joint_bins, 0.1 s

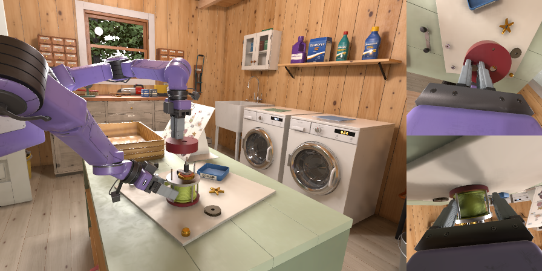R joints 100 -14 50 89 10 53 -76, 492 203 51, 66 49 -56, -60 80 0, 80. L joints 119 60 63 102 70 105 48, 503 302 207, 0 1 -100, 68 -73 -1, 17. Torso joints 684. Base. Camera 651 -466 394, -7 97 -23, 100 8 4

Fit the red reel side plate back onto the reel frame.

128 128 128 128 128 128 128 190 122 124 133 127 127 127 133 1 128 128 128 128
